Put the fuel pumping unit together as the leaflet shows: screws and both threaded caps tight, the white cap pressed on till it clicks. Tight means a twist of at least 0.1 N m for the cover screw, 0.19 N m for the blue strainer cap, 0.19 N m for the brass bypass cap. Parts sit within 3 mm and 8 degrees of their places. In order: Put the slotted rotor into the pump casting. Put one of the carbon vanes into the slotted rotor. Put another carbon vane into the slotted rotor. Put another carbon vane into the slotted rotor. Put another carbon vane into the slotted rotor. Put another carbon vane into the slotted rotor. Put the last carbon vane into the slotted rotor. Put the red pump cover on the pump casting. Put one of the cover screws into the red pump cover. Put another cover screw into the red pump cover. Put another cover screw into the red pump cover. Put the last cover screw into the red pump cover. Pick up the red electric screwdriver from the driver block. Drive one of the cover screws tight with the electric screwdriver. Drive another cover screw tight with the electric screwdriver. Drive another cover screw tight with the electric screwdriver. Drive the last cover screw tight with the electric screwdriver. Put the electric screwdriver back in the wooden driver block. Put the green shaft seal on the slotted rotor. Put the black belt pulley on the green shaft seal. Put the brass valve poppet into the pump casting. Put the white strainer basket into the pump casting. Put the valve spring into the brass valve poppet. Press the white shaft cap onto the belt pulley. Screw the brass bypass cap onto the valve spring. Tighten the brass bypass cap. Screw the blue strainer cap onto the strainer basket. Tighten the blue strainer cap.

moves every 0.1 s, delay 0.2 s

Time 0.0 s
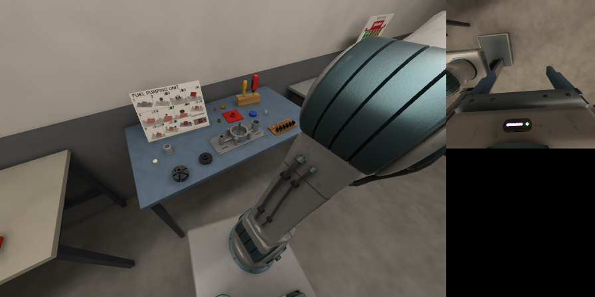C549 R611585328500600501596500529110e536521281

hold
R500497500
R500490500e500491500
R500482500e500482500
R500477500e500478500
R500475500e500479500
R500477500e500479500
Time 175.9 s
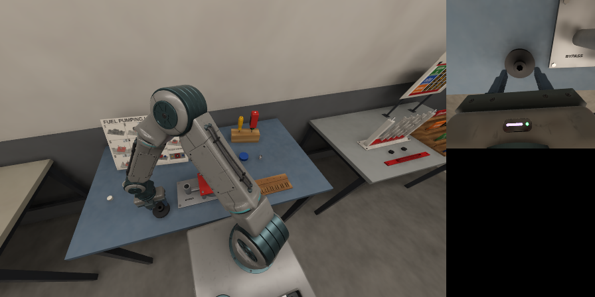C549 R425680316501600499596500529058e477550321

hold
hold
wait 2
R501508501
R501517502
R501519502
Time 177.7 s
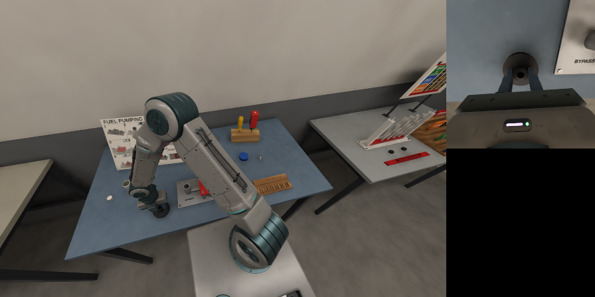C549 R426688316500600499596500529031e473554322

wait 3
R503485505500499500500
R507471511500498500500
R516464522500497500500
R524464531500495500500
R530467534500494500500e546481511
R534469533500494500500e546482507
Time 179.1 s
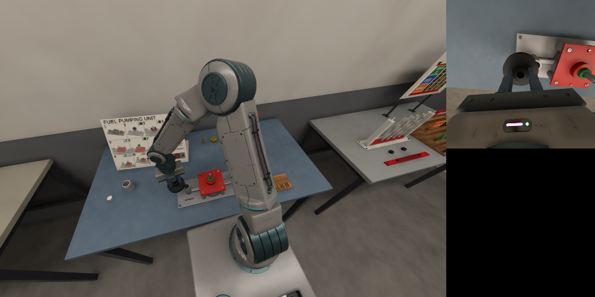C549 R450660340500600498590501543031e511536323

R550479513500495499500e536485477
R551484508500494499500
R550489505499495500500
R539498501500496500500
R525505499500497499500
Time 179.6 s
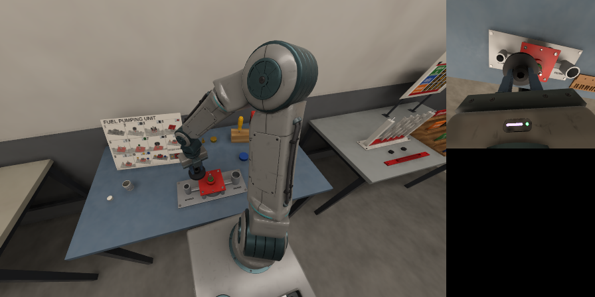C549 R476649347499600499585501552031e529527309

R511505499
hold
hold
hold
hold
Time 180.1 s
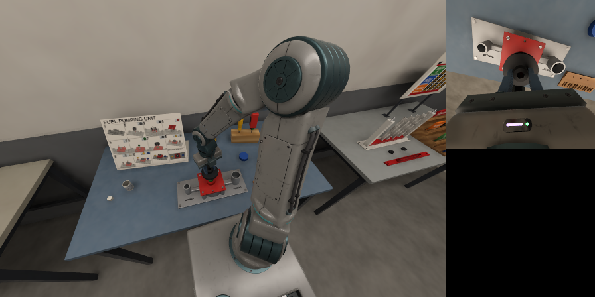C549 R486650347500600499583501555031e531526307

hold
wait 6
R501505500
R500510500
R500511500
R500509500
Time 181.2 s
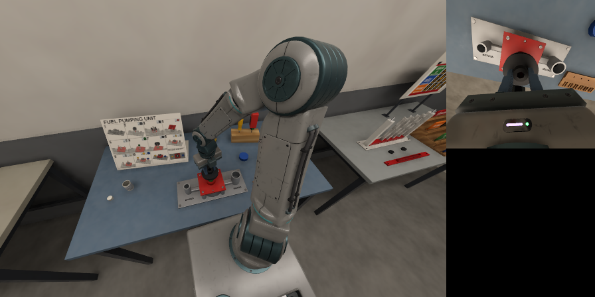C549 R486652347500600499583501555031e530527310

R501508500
R500508500
hold
R500501500
hold
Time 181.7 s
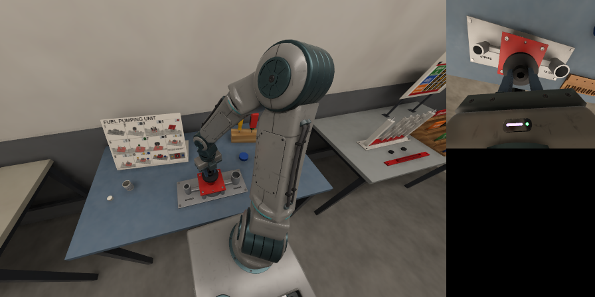C549 R486657347500600499584501555031e530529314

hold
R500508500
R500515500
R500516500
R500511500
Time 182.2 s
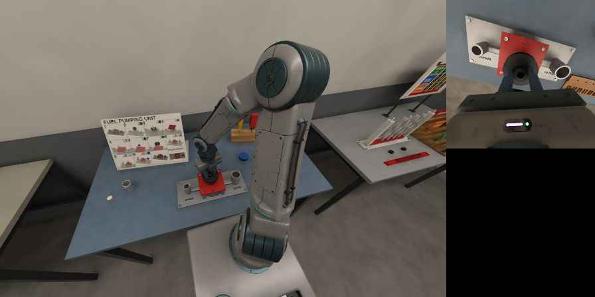C549 R486660347500600499583501555031e529531317

R500505499
hold
R500500500
hold
R500501500500500500515
hold
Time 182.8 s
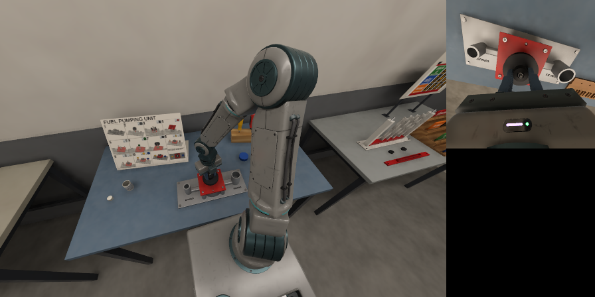C549 R486663347500600499584501555031e528532320

hold
hold
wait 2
R500485501
R500471504500501500500
R497470517500503500500
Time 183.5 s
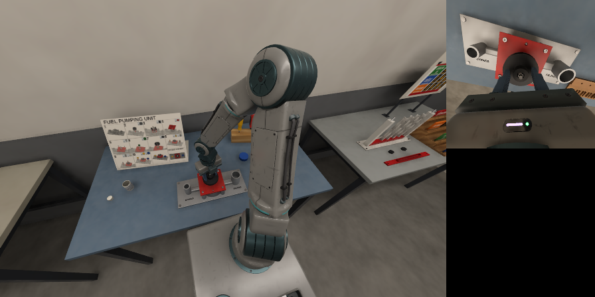C549 R486663347500600498583501555046e528531318

R493478532500504500490e508503506
R490490545500504500500
R489500550500505501500
R488507550500505500500
R489510551500505500500
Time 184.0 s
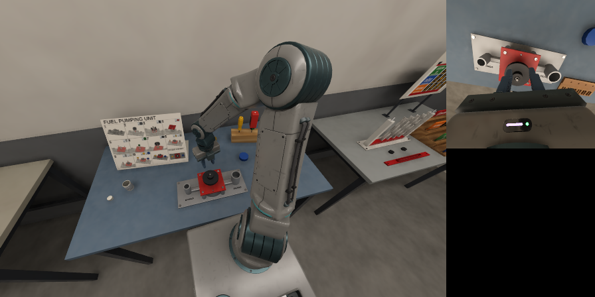C549 R482652362499600499587501550036e531534323

R489512550501505500500
R489514550501505500500
R489516549501505500500e493532535
R489517549501505500500
R490518549501505500500
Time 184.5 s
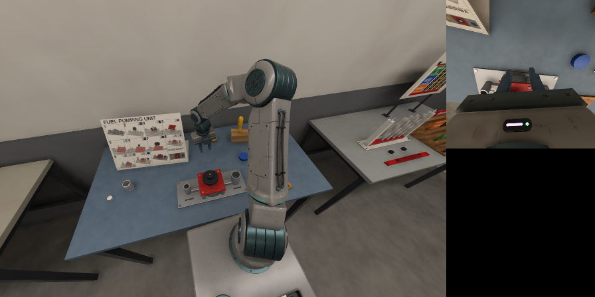C549 R476658389500600498591501542036e528549343

R489519548501505500500
R488520548501505501500
R489520548501504501500
R490521546501504500500
R490521542501505500500
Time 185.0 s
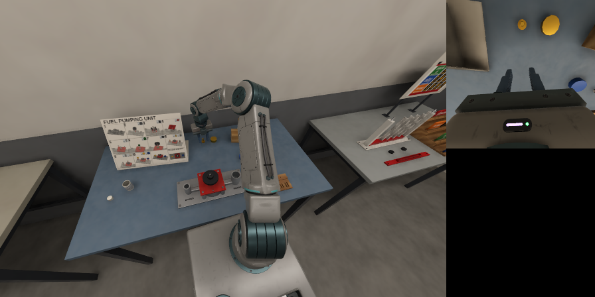C549 R471668416499600498594501533036e520569358

R492519532501504500500
R495514521501502500500
R498507510501501500500
hold
R500500501
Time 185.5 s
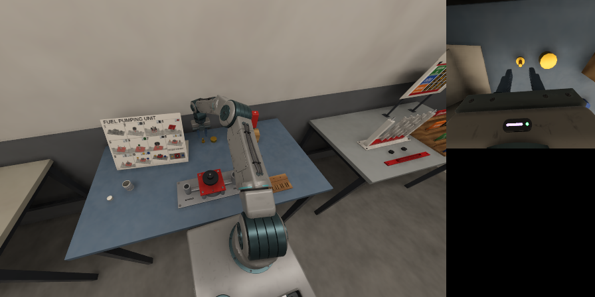C549 R467678433500600499596501527036e512586365

hold
hold
hold
hold
R500506500
R500513500
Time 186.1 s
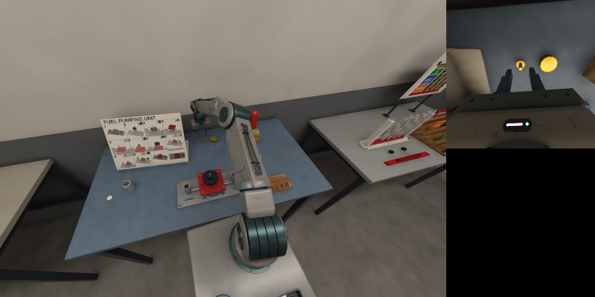C549 R467678433500600499596501527036e512586365

R500515500
R500512500
R500506500e503505502
hold
hold
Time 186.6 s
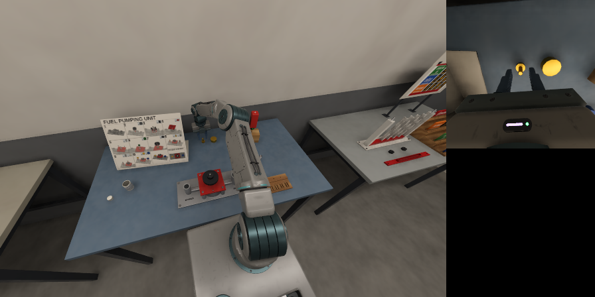C549 R467684433500600500596500527036e512590366

R500500499500500500464
hold
R500500500
hold
hold
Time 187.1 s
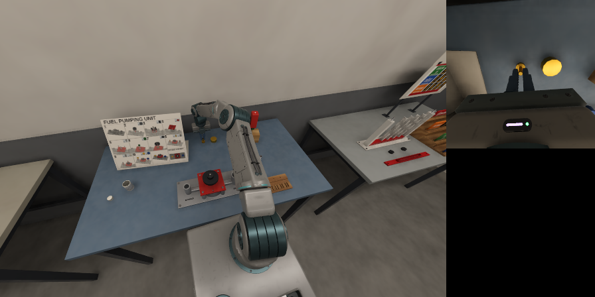C549 R467684433500600500596501527009e512590366

hold
R502491494
R504482485
R508478470
R510480457
R510483451
R507484449
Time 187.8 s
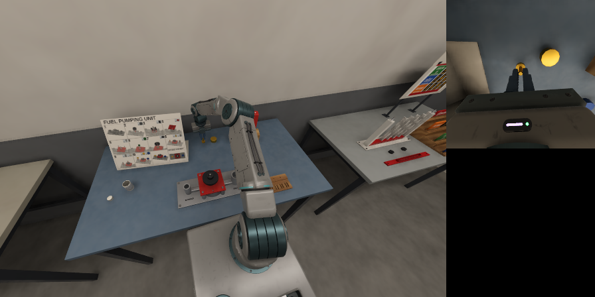C549 R469678424500600500596500527009e518574361

R504485448499501500500e511462476
R502486447
R500487447
R496487448
R493487448
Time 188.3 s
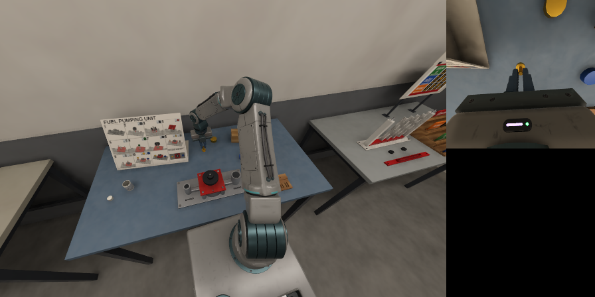C549 R472669396499600500597501526009e522553347

R492488448
R490489448
R488490449500501500500e493481474
R485492450
R483493450
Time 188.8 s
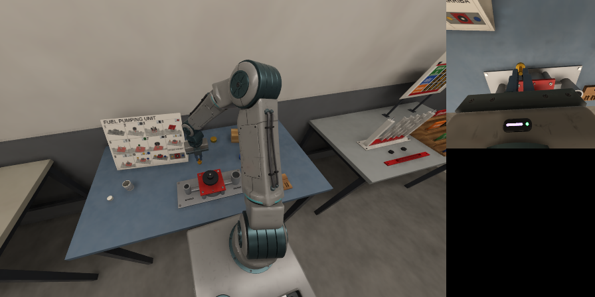C549 R468663368499600500597501525009e519540332

R480496452
R479499457
R483505468
R489508480
R494507491
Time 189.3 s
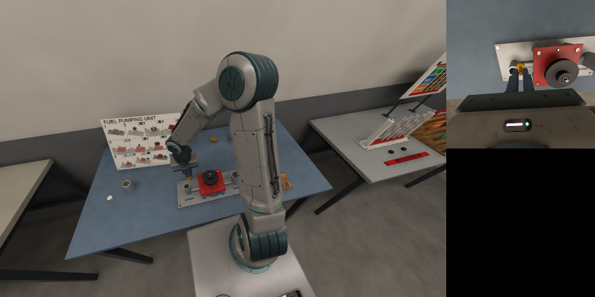C549 R458661343500600500597500525009e511534321

R498502497
hold
hold
hold
hold
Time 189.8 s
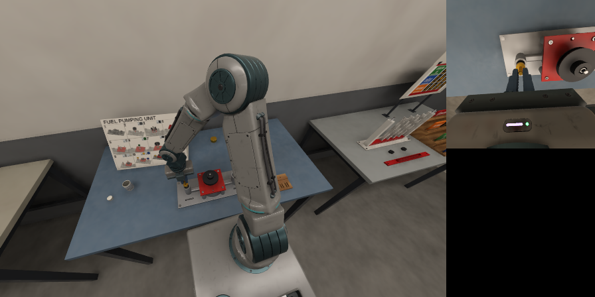C549 R456663339499600500597501525009e509535322

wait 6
R500506500
R500512500
R500513500
R500509500
R501505500
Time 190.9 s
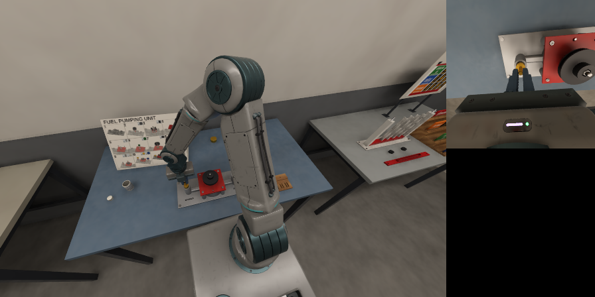C549 R456667339500600500597501525009e506537324

hold
R500500500
hold
R500501500
R500507500
R500514500
R500515500
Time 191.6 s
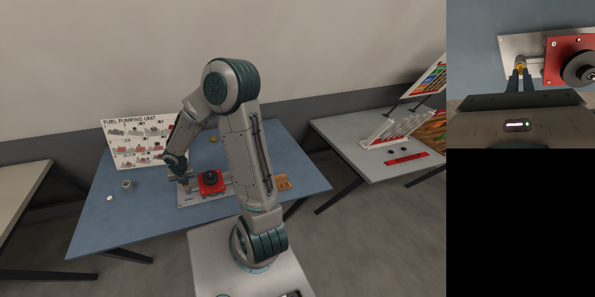C549 R456669339499600500597501525009e505538325

R500511500
hold
R500501500
hold
hold
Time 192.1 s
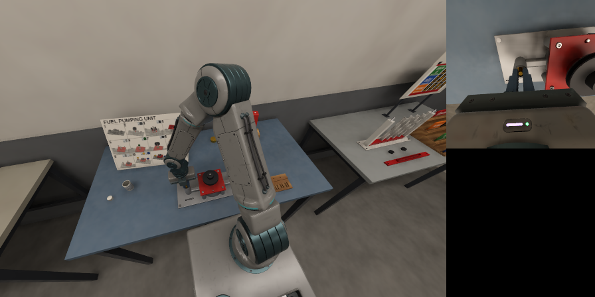C549 R456674339500600500597500525009e501541327

R500500500500500500514
R500500500500500500513
hold
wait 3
R492493501
R482486502500500500540e501499499
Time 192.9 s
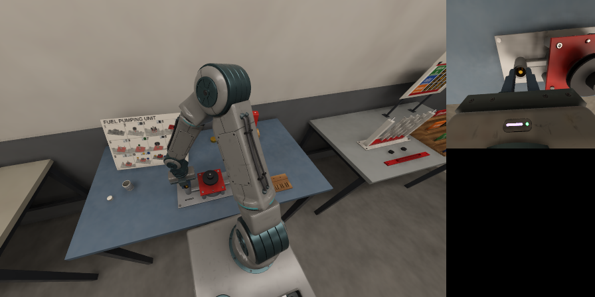C549 R456674339500600500597500525022e501541327

R468487502500500500540e493505503
R457492504500501500535e482511507
R451496504e476515508
R450497504
R450497504
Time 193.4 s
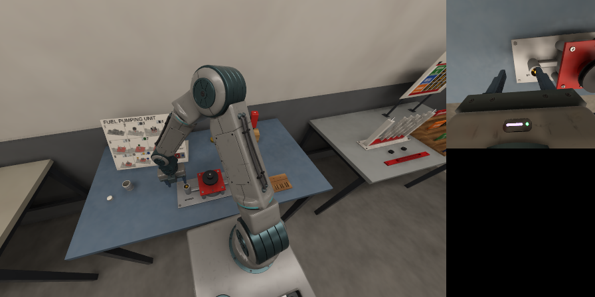C549 R440670341500600500597500524064e495544329

R450497504
R450499504
R450500505
R450500505e471528504
R450501505
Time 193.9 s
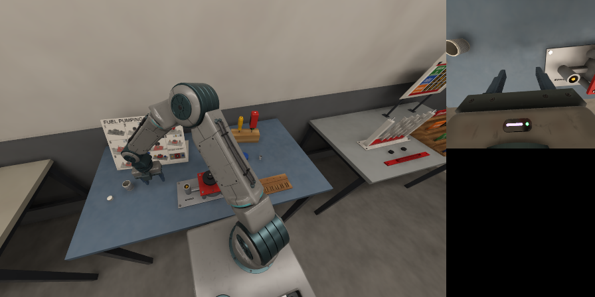C549 R413669343500600499597500524064e479556332

R450503505
R450505504
R453508504
R457510504
R469513503
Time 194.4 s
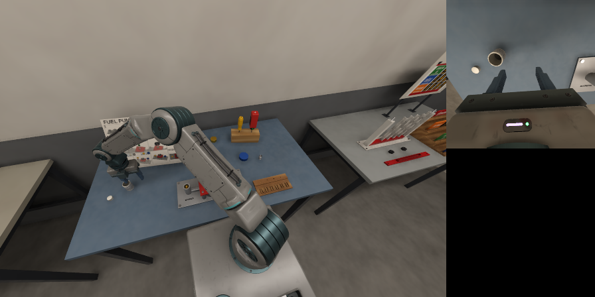C549 R386670345500600499597500524064e462574330

R482513501
R492508501
hold
hold
hold
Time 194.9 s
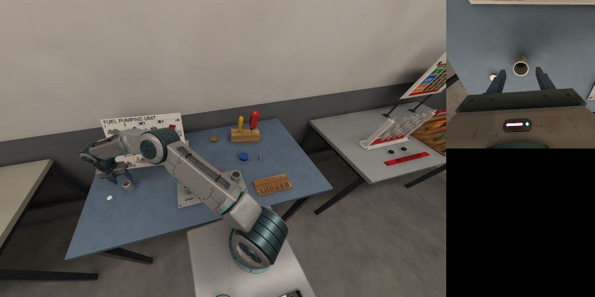C549 R374676346500600500597500524064e454585328

hold
hold
hold
R501507499499500500500
R502514499
R501515500
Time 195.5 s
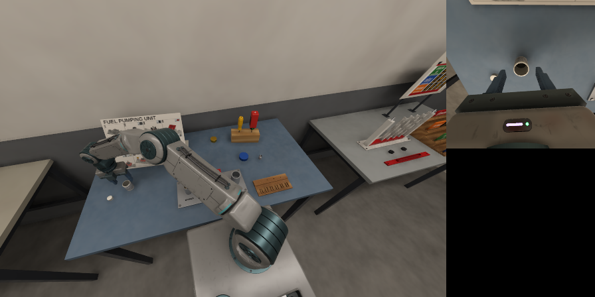C549 R374677346500600499597500524064e454586328

R500512500
R501507499
hold
hold
R500500500500500500460
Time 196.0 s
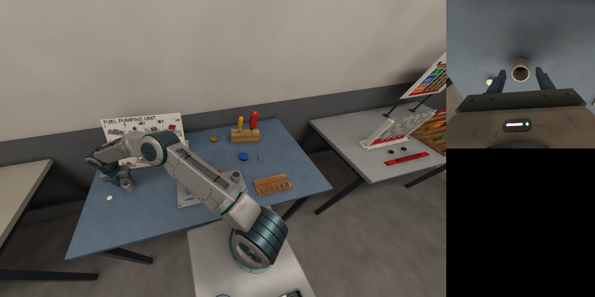C549 R375682346500600499597500524064e454588329

R500500500500500500460
R500500500500500500460
R500499500500500500490
R500500500500500500490
R500500500500500500490
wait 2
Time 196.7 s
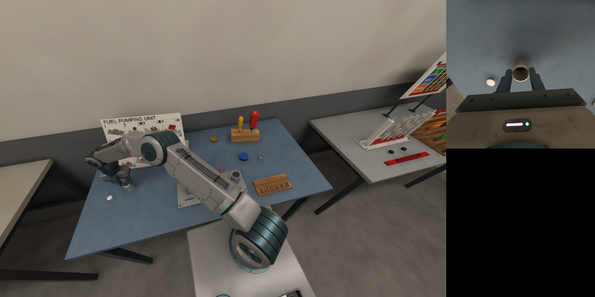C549 R374682346500600499597500524037e454588329

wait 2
R504485501
R510470504e514477505
R525464508e525466511
R539468513
R547473515
R550477514
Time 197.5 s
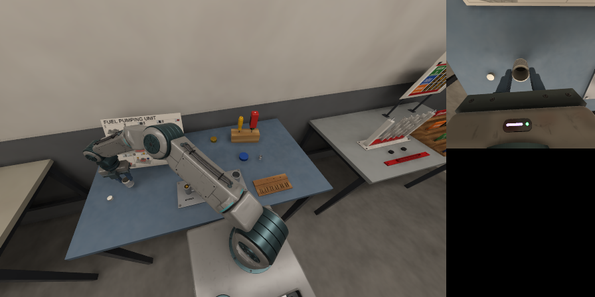C549 R382671349500600499597501524037e464574332

R552481513
R553483512
R554485511e542470503
R554486510e542473501
R555488509e540474497
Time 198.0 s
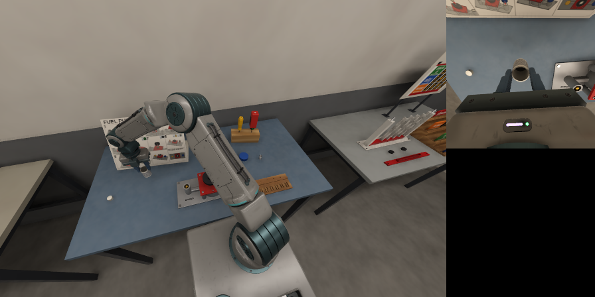C549 R409659356499600499597501524037e486555335

R555489507e539475493
R555490506e538477490
R555491505e537478488
R556492504e536480486
R556493503
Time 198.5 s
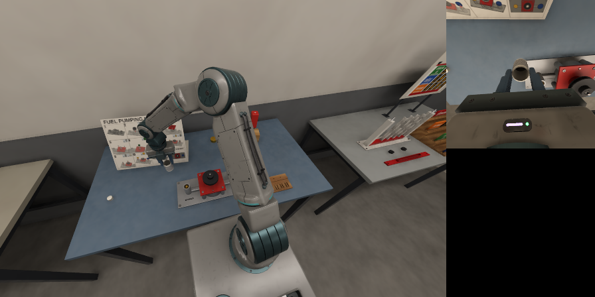C549 R439653360499600499597501524037e507541331

R556494502
R556495501
R556496499
R556497498
R556498497e524489477
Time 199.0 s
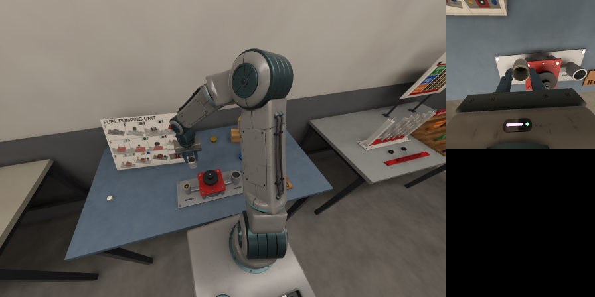C549 R469649361499600499597501524037e524532320

R556500496e522491478
R556503495
R555506493
R553510491
R548515491
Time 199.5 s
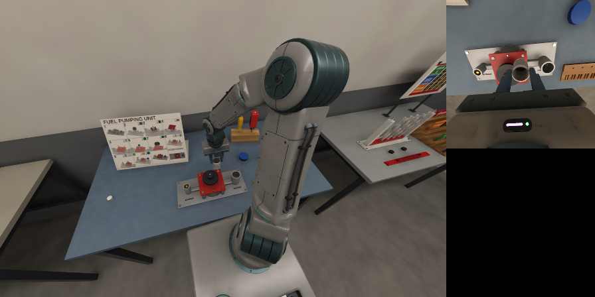C549 R499650359499600499597501524037e535527308

R535519493
R520519496
R508512498
R502504499
hold
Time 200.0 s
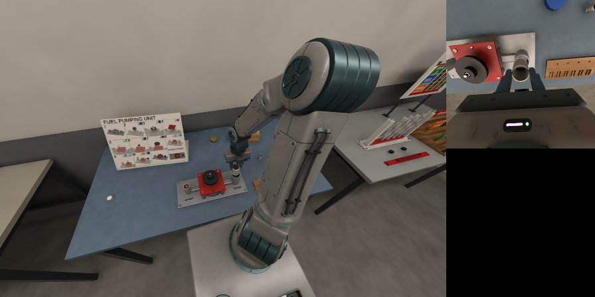C549 R518658356499600499597501524037e540528309

hold
hold
hold
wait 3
R500506501
R500511501
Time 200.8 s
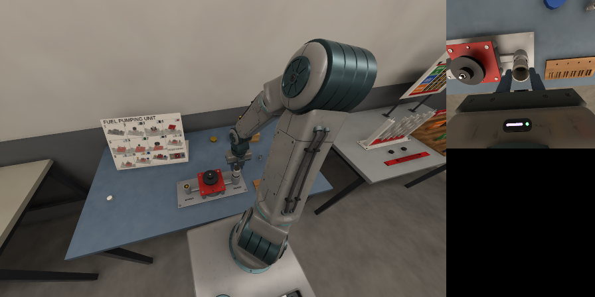C549 R518659356499600500597501524037e540528309

R500512501
R500509500
R500505499
hold
R500500500
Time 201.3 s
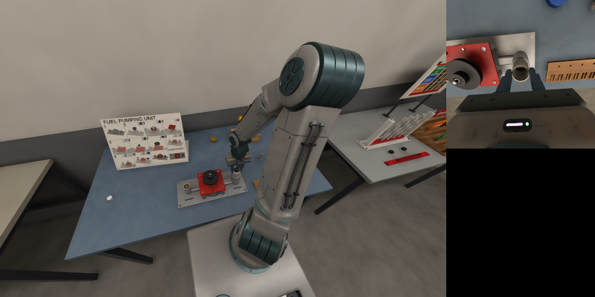C549 R518664356499600500597501524037e540530314

hold
R500502500
R500511500
R500519500
R499520500
R500515500
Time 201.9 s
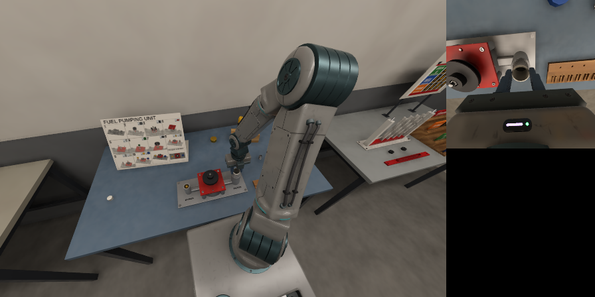C549 R518668356499600499597501524037e540532318

R500507500
hold
hold
R500500500500499500515
R500500500500499500513
hold
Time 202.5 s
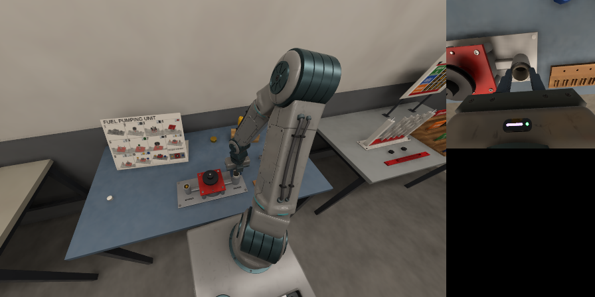C549 R518672356499600500597501524037e539534322

hold
hold
hold
R504490504
R510481509500501500500
R522485520e521499492
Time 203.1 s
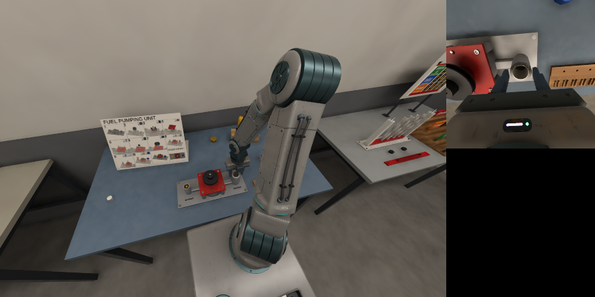C549 R519672356499600499597501525050e540533321

R532495530500501501494
R538502536
R538506536
R537508535
R538510535500501499500
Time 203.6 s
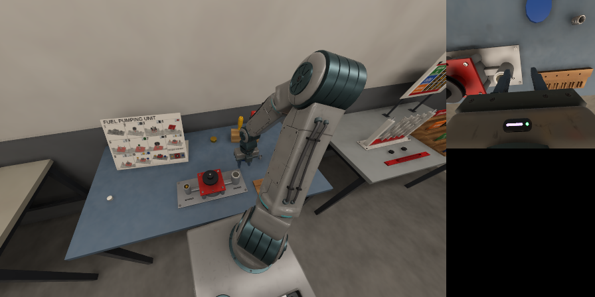C549 R533667370498600499597502523044e553537323

R538512535
R536514534e524524517
R535515533501501500500e524525517
R533515530e520524516
R524514523e514520513
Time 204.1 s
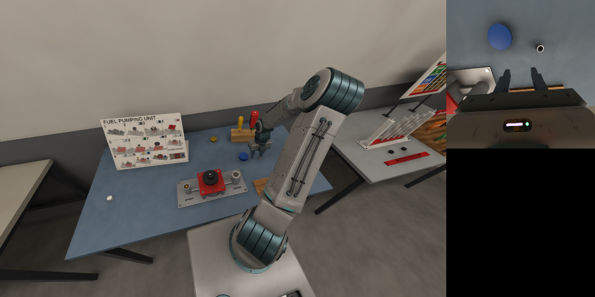C549 R553674389499600499597502522044e566550333

R516511515e509515509
R508506507e504508505
R502502502
hold
hold
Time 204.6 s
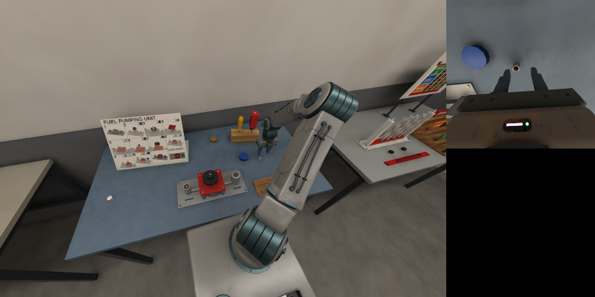C549 R563680397499600500598502522044e570557337

hold
hold
hold
R495507498
R492514497
R493515497
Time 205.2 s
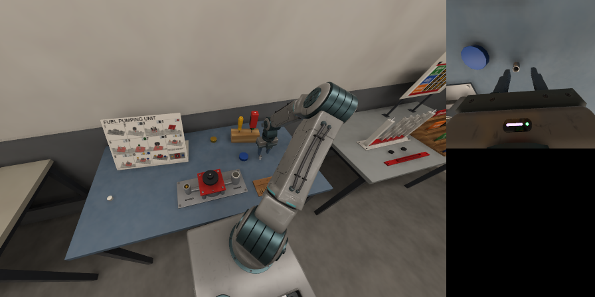C549 R563680398499600500598501522044e570557337

R496512498
R499507499
R500503500
hold
R500500500500500500460
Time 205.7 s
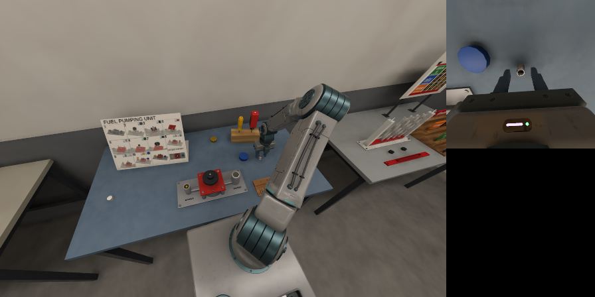C549 R560686396499600500598501522044e569559340

R500500500500500500460
R500500500500500500460
hold
hold
hold
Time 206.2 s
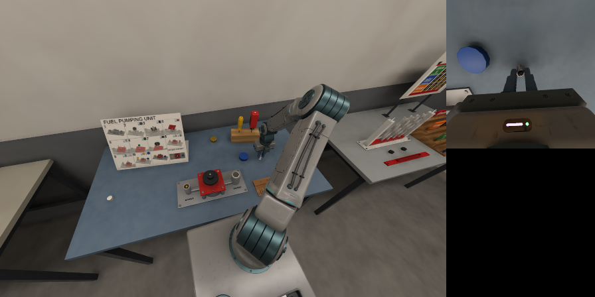C549 R560686396499600500598501522017e569559340

R497486500
R492472499
R479466496
R466468493
R458472491
R454477489e478482490
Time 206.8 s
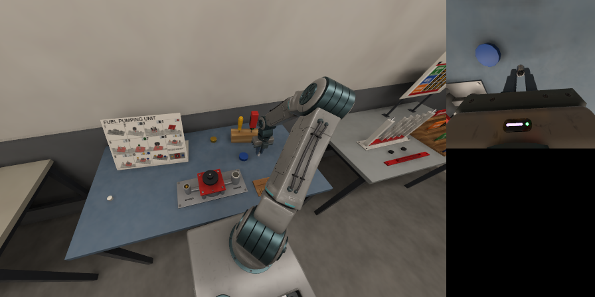C549 R552673395499600500598501522017e563550335

R453481487
R454483485499499500500
R453485483
R453487482
R453488480
